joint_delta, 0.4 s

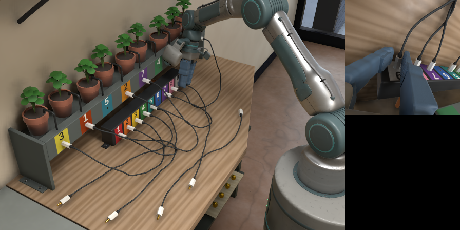R joints 28 48 73 18 68 -35, 630 -232 33, 1 32 -95, 0 95 32, 20. Torso joints 60. Base. Camera -8 1009 886, 39 -71 -58, -87 -49 1

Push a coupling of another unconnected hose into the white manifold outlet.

R498465520482531484500 B500500500
